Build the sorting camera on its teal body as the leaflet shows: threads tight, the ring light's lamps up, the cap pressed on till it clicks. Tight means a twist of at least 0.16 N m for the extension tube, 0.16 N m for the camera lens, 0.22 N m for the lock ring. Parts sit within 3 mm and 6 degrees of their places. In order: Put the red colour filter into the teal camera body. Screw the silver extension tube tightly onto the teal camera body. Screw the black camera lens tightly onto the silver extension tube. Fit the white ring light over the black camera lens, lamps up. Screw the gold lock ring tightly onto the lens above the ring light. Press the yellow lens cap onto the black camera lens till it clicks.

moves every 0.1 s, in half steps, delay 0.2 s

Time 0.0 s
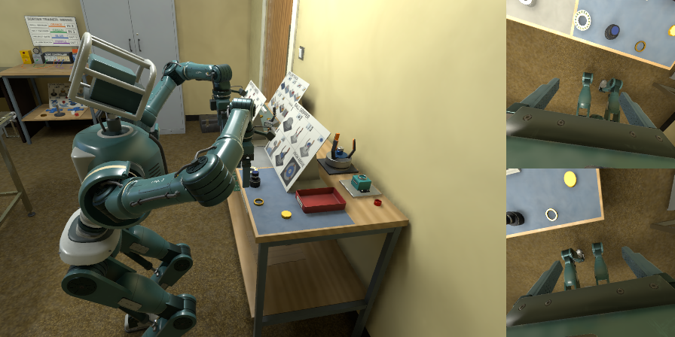C529 R493616449500600500524500403110e479574376 L472606520500600500523500403110e418563572

hold
R498502481500504500500
R496508455501510498493
R494512423501516498500
R493516395501522498495
R490518383499526497500e441538400
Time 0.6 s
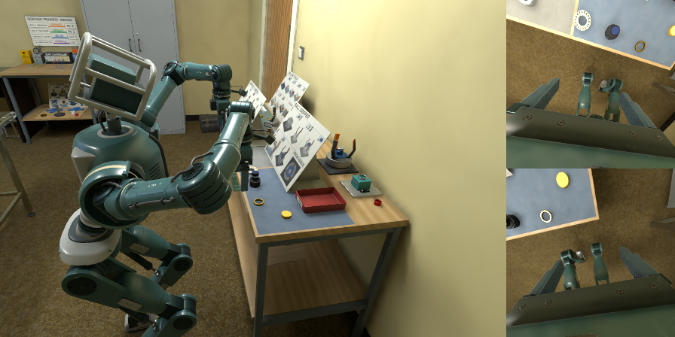C529 R493618440501600500517500402103e475577367 L472606520500600500523500403110e418564572

R489518380499528497496e432542405
R488518377499528497500e426552411
R491518377499526497495e422560420
R491520377499526497500e420566432
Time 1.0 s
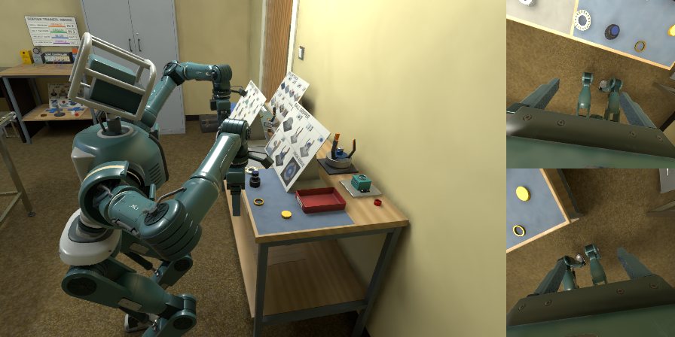C529 R491621413504600500497500400094e461587346 L472606520501600500523500403110e418563572

R491520377499526497495e417568442
R491518385499526497500
R491514399496522498500
R494514410496520498496
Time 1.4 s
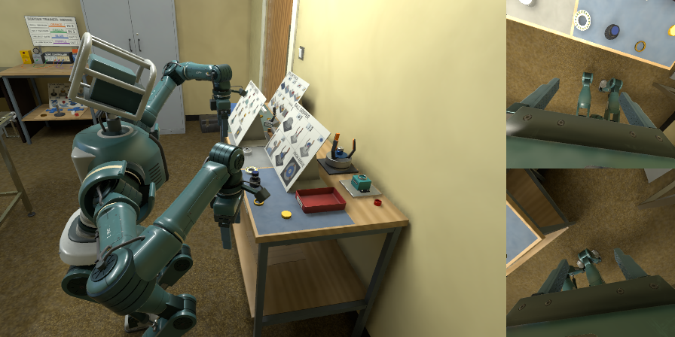C529 R489625387506600500477501403084e443602333 L472606520501600500523500403110e418563572

R495510430498516499500
R496506451498510499500e468510493 Le500500500
R498504465498508499500
R498504465498508499500
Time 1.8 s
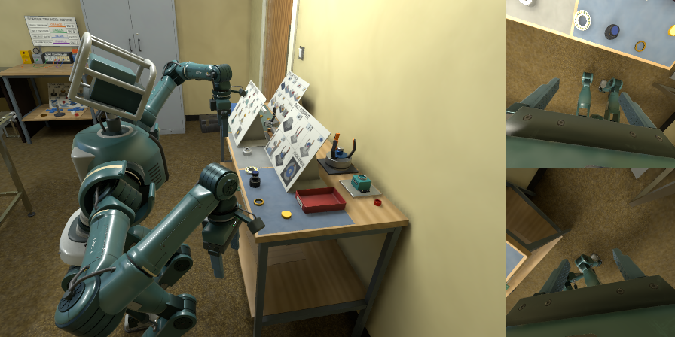C529 R488628371507600498466501406080e433609329 L472606520500600500523500403110e418563572

R498504465498506499500
R498504468498506499500
R498504468498508499500
R496506455498510499495
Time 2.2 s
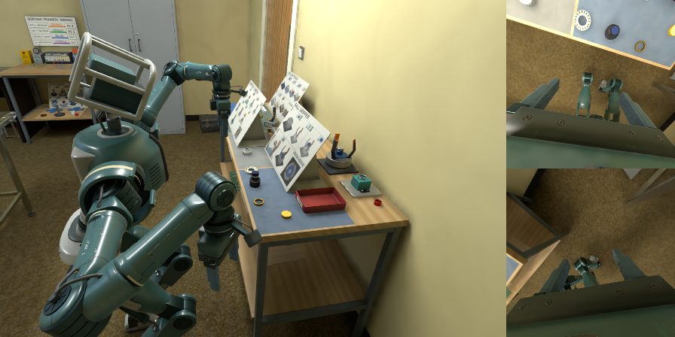C529 R487629364508600497461500408080e428610328 L472606520500600500523500403110e418563572

R493514420499518497500e449508494
R491518390499524497495e431498494
R489518376499526497500e429480498 Le498498499
R490518374497528496495e436464501 Le498502499
